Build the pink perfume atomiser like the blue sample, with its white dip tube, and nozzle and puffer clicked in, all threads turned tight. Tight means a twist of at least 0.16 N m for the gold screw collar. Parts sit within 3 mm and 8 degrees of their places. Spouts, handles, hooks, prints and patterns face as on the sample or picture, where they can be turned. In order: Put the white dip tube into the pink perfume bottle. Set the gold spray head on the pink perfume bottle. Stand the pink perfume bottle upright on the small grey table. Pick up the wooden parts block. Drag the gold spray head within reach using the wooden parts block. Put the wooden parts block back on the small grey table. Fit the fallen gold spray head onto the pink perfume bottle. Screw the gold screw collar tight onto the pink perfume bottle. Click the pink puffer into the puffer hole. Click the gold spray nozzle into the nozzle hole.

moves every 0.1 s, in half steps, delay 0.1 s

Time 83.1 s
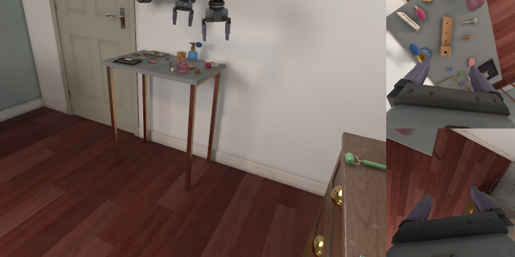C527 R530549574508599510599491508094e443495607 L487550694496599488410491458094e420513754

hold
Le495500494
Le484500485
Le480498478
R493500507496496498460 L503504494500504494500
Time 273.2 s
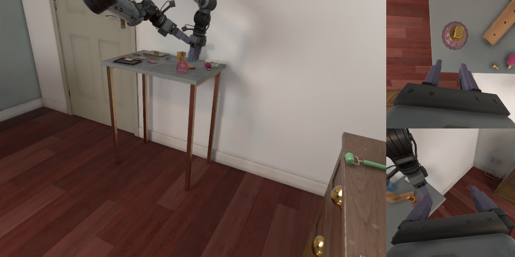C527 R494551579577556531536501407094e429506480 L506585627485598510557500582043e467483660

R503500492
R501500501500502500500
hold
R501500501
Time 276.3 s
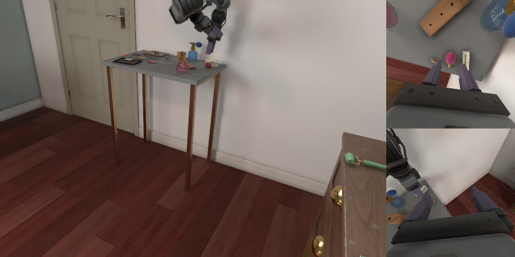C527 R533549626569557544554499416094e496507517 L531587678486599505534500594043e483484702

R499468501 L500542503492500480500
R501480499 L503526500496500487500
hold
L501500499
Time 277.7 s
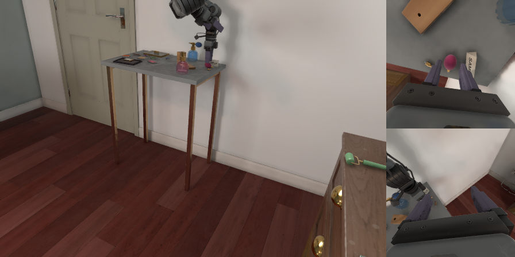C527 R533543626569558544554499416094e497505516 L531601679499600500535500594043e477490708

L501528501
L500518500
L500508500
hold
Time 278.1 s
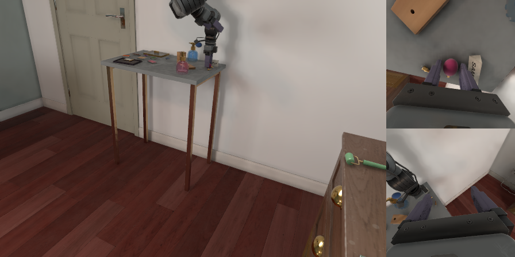C527 R533543626569558544554499416094e497505516 L531606679500600500535500594043e477494703

hold
L500500500499500499479
hold
hold
hold
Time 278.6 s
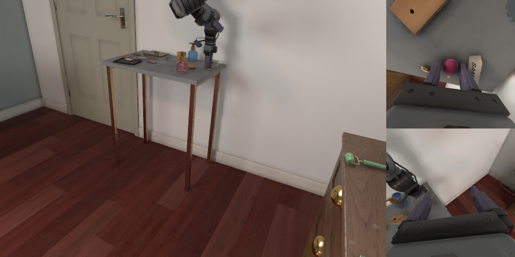C527 R533543626569558544554499416094e497505516 L531607679500600500535500594043e476494704

hold
hold
L500500500
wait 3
L500480500
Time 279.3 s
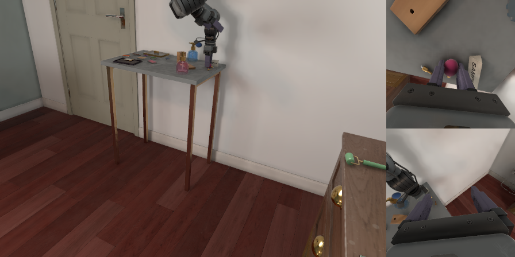C527 R533543626569558544554499416094e497505516 L531607679500600500535500594032e476494704

L499458499500502500500
L499452496493516495500
L498458489485534492500e488470555
L494464481476550489500e482472557
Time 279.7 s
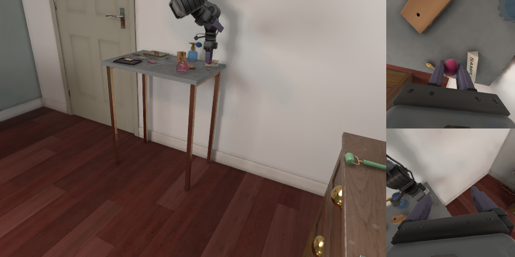C527 R533543626569557544554499416094e497505516 L531599678502600498540501592032e475490710

L494470476471560486500e475478555
L493472474468566483500e478480547
L491472473468566480500
L494470473473562470500
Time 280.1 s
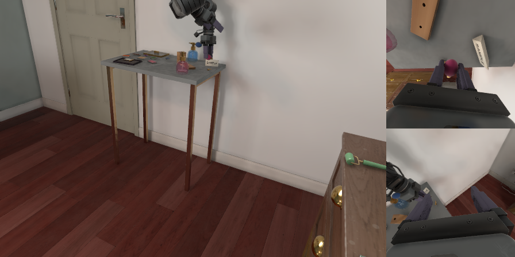C527 R533543626569558544554499416094e497505516 L530592673506597475576511564032e471485722

L493470474476556462500
L493470474477554456500
L494468473478552452500
R500500500 L494466473484548447500
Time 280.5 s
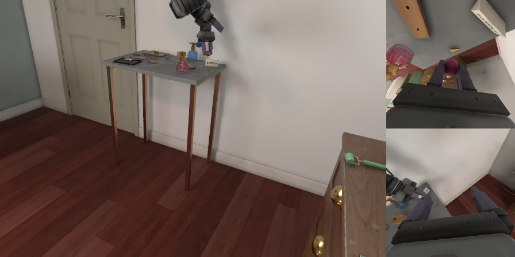C527 R533543626569558544554499416094e497505516 L528585668515587453597496523032e464483731

R500504503499500501460 L491466476491544443500e462492535
R501524518494500508460 L488468481497538438500e456496535
R503544536489498515460 L484472488502534434500e449502533
R502564550486496521500e469548537 L473482500511530435500e448502532
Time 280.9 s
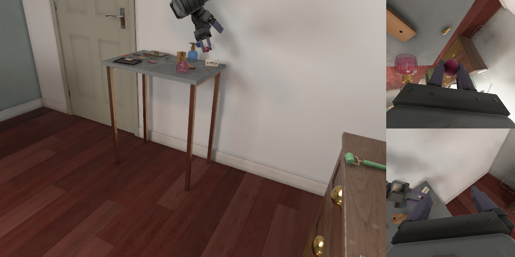C527 R534547629566562542554499416087e497507519 L526577662534571438585449489032e452482741

R502576555483496526460e442574558 L467486506520524436500e446504527
R500582557482498527462e431580582 L464488511528520436500e447506524
R500582557482498527500 L465488513534516436500e451508518
R500582557480496529500 L465490513545514443500
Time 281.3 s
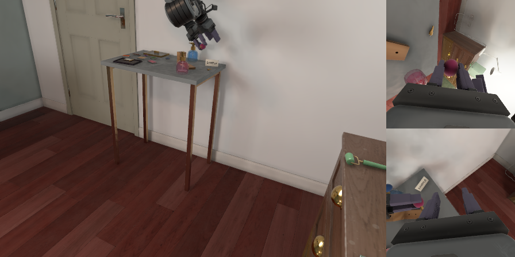C527 R534561639555576536556499417054e487520531 L520574663552561440553422467032e443482746

R502580555480496529500 L465492513553510451500
R502578558482496527500 L468492513557508456500
R500578559480496526500 L468492516561508460500
R500578557480496526500 L469492517567508469500
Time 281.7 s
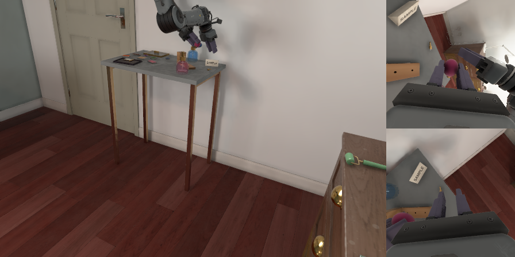C527 R535580652535590524558499418027e478528557 L512572666571557457518427434032e436484748

R503572554483498526500 L474494519569510478500e485528489
R501558543486498521500 L485498528572510483500
R499540528491498514500 L493500536570510488500
R501520510495500507500 L496500531557508491500
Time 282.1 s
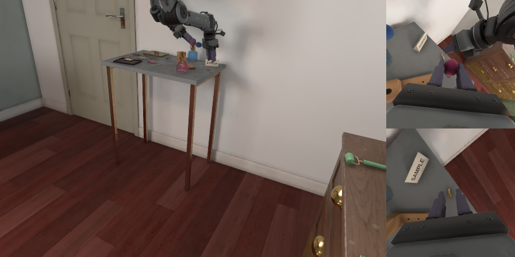C527 R535595664517598513560500420027e482523581 L506571671579558483502469405032e433490746

R501506501499500501500 L499500523540504493500
L499500511521502497500
R500500500 L500500503
hold
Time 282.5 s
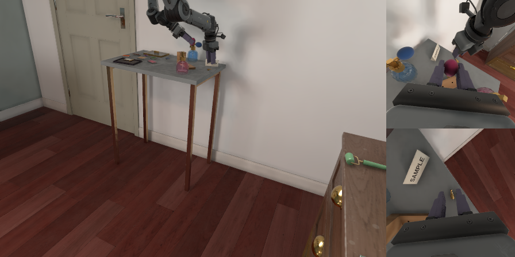C527 R535598666514598511560500420027e484521585 L505571676582558498497500400032e434493743

hold
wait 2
L501500499
hold
hold
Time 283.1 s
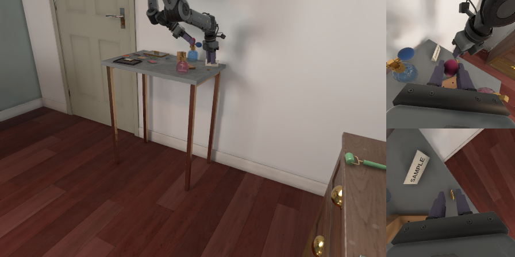C527 R535598666514598511560500420027e484521585 L506571676582558498497500400032e434494743

hold
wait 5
R500516500500502500500
R500534500500504500500
R500540500
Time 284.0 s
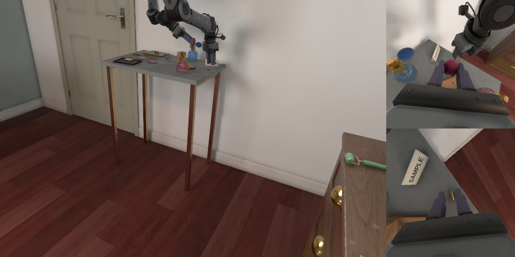C527 R535602666514598510559500419027e484521586 L506571676582558498497500400032e434494743

R503536500
R503526500
R500518500
hold
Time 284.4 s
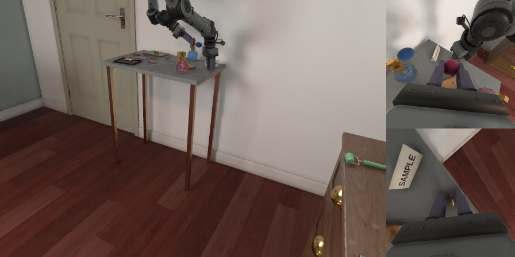C527 R535607666514598511559500419027e486519588 L506571676582558498497500400032e434494743

R500502500
R500500500500500500473
hold
hold
hold
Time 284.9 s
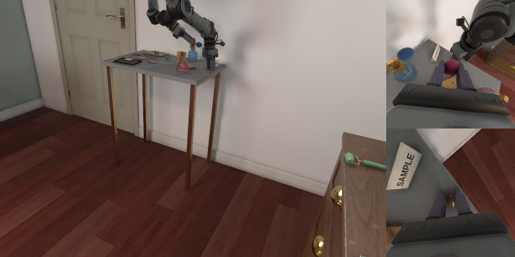C527 R535608666514598510559500419022e486519589 L506571676582558498497500400032e434494743

hold
hold
hold
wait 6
R501478501e490508495
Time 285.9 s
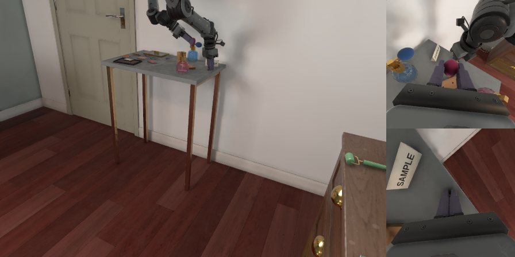C527 R535608666514598510559500419006e486519589 L506571676582558498497500400032e434494743

R500456497
R494442484502490490500
R487436471507478478500
R476436459511468471500 L500500497
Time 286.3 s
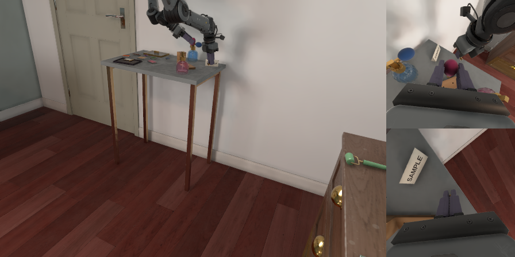C527 R535598664519597513563498422006e483523582 L506571676582558498497500400032e434494743

R471436453514462465500
R467438455514460462500e522496361
R464444460513460464500
R457454471513458467500
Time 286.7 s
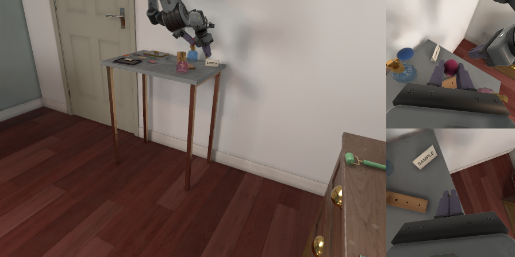C527 R528583654538587530580485442006e484526554 L506571676582558498497500400032e434494743

R454464480511456468500
R447476486504452472500
R441486494497448476500e554452473
R436494504492448480500e565448500
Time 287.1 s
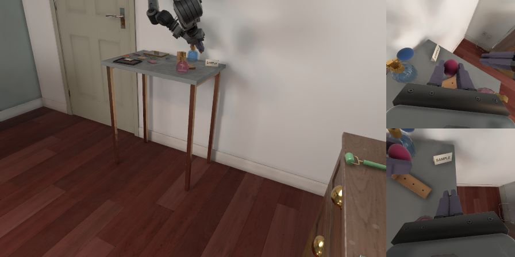C527 R515576650542575551591465477006e500513534 L506571676582558498497500400032e434494743

R437500508492448480500e570444520 L506500497
R434506511492448480500e568446538 L528502486500508500500
R430510512490448480500e561448555 L554504470500514500500
R432512511490448480500e555448563 L578504458500520500500
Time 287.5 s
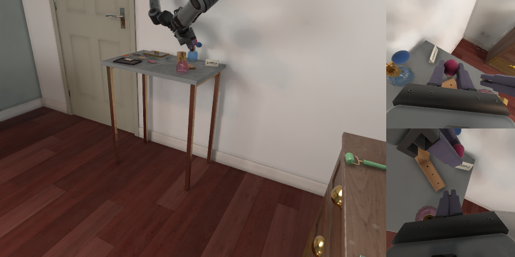C527 R502576652533573560587452510006e511504539 L510571674582557495493500400032e436493743

R435512506490448480500e539460554 L589504446501524501500
R438512494481452485500 L573506444501526501500
R437512484469458490500 L552508444501526504500
R442508478462460491500 L529510446502528517500
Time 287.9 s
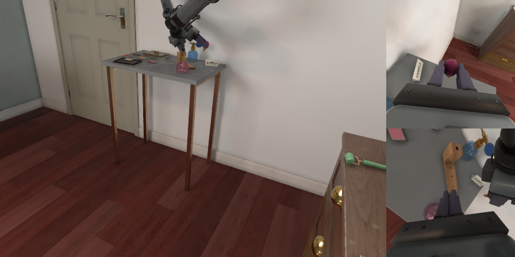C527 R488579652519577561569445547006e520495550 L527573662579558481476501403032e448491738

R455506468462464491500 L512512448501528534500
R480502469473476495500 L497512452504528545500
R500502476487490498500 L484512450505528550500e565460473
R506500486 L474512451503528551500
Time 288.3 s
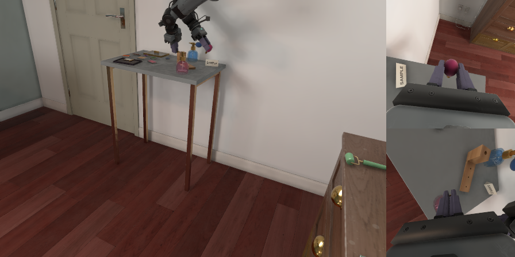C527 R480580646512588546553455572006e522493556 L528576649552579466454492411032e462484733

R503500494499500501500 L465512453505528553500
L460510456505528553500
L458508454503530551500
L457506456503530551500
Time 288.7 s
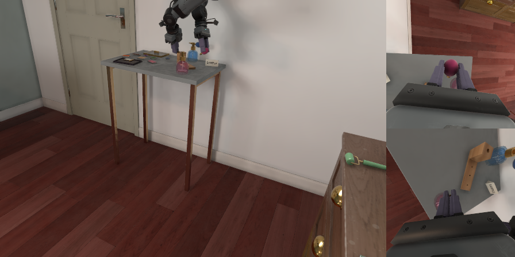C527 R481580645511589545553456573006e522493555 L522577640516591462444477421032e472480724

L455506457505528550500
L457504458505528550500
L455506460505528550500
L456510467506520551500
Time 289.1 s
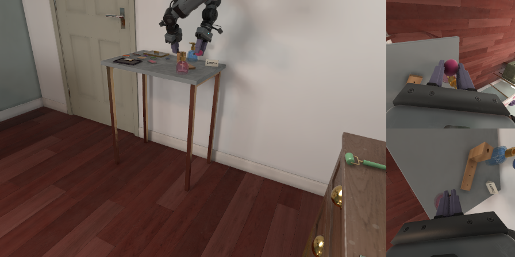C527 R481580645511589545553456573006e522493555 L512579631472590466441456432032e485479704

L459512475509510549500e519506352
L465506491509502530500e510500415
L476502506505500512500e501498486
L485504513
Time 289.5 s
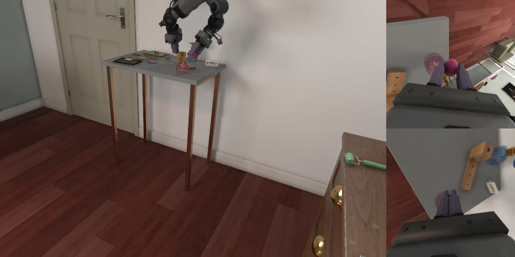C527 R481580645511589545553456573006e522493555 L504580627446580473451444433032e490479677

hold
hold
hold
hold
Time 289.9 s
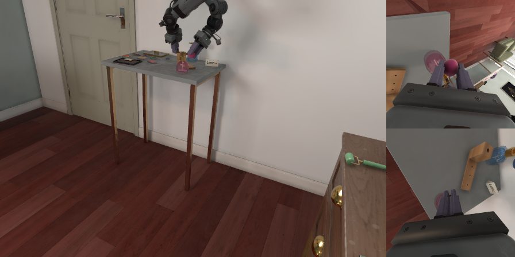C527 R481580645511589545553456573006e522493555 L502581628445579474451444433032e490480678

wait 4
R503500497500498500500 L497500506501498501500
R506500495500496500500 L494500508501496501500
R507500493500496500500 L492500510500494500500
R507502493500496500500 L492500510500494500500
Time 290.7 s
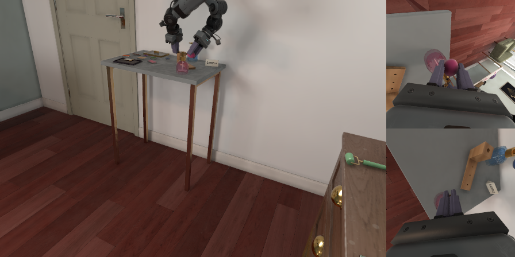C527 R482580644510589545552456574006e522492554 L502581629445579473453444432032e489480682

R507502496 L495500507
R507500496 L496500504
L494500503500500503500
R503500497499500499500 L496500504
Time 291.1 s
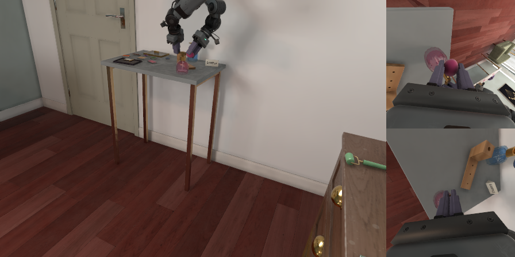C527 R483580643510589545551456574006e523491553 L500581630446579472454444431032e489480684

R506500497 L494500503
R507500496 L494500505
R507500496500502497500 L494500505501500501500
R509502495 L493500504
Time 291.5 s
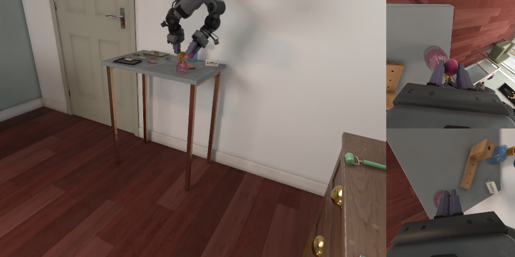C527 R483580643510589545550456575006e523490553 L500581631445579472455444431032e489480685

hold
hold
R510502496
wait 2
R512502495497502497500 L491502505503502503500
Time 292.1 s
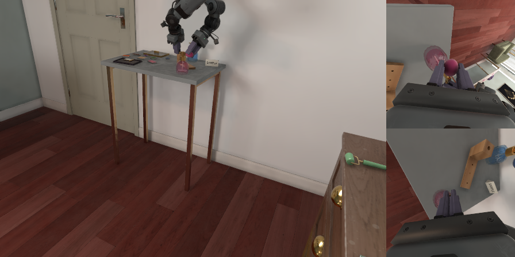C527 R483580643510588546550456574006e523490553 L500581631446579471455444431032e489480686

R515502492 L490502507
R517502492 L488502508
R517504492497504494500 L487502509504502504500
R517504492497504494500
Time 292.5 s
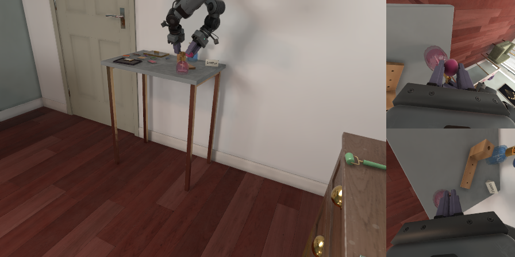C527 R484580643509588546550456575006e523490553 L500581631446579472455444431032e489480686

hold
hold
R519504491 L485502511
R522504488 L483502511
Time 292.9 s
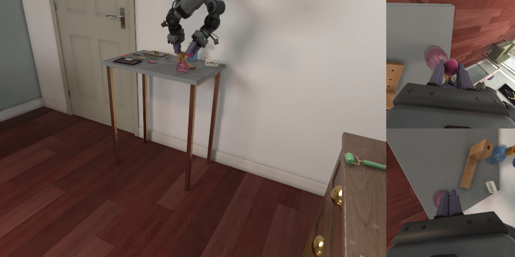C527 R484580643510588546550456574006e523490553 L499581631446579472455444430032e489480686

R523504487496504493500 L481502512504502507500
R526504487 L480502513
hold
hold
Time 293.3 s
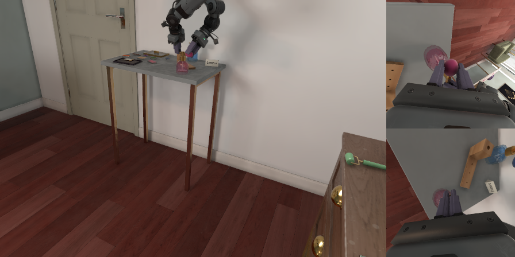C527 R484580643510588546550456575005e523490552 L499581631446579472455444431032e489480687

hold
R522504488 L484502509505502506500
R517504489496504496500 L488502508504502504500
R515504492 L491502505
R509504495497504497500 L494502503503502503500
R504502496499502499500 L496500501501502501500
